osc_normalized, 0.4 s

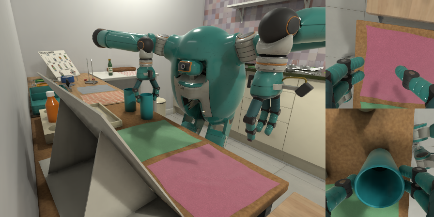R 325 -120 899, 0 0 -100, -96 29 0, 58, tips 0 -40 146, 12 36 147, -12 36 147. L 469 395 939, 0 -1 -100, 98 -20 0, 45, tips 0 31 145, 12 -30 147, -12 -30 147. Base. Camera 947 482 1138, -74 -60 -32, -63 78 1

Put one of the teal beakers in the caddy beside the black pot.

[0.020, -0.029, 0.112, 0.000, 0.000, 0.000, 0.36, 0.000, 0.071, -0.018, 0.000, -0.049, -0.011, 0.000, -0.054, -0.011, 0.000, 0.000, 0.000, 0.000, 0.000, 0.000, 0.28, 0.000, 0.000, 0.000, 0.000, 0.000, 0.000, 0.000, 0.000, 0.000, 0.000, 0.000, 0.000]
